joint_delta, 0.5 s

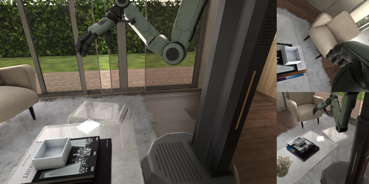R joints 34 6 127 36 -105 -60, 478 -135 881, 21 -14 -97, 76 65 7, 115, tips 19 -32 137, 27 140 140, 5 139 141, -16 140 137. Torso joints 565. Camera 395 639 1003, -13 -91 -40, -99 14 -1

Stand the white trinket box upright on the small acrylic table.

R342579369524529364500t501521509i500487505m500493503r500500500
